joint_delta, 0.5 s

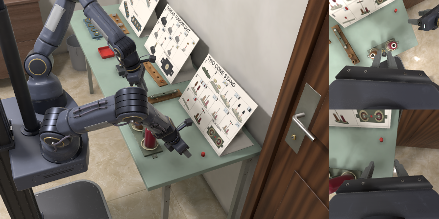R joints 27 44 17 110 69 -15 74, 534 -259 123, 49 9 -87, 18 -98 -1, 59. L joints -11 36 30 107 127 -45 43, 446 -26 286, 30 -18 -94, -50 -87 0, 18. Torso joints 574. Base. Camera 15 -1174 1302, 31 67 -67, 92 -39 4

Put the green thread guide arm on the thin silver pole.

L513468511483524472485522 B500500500
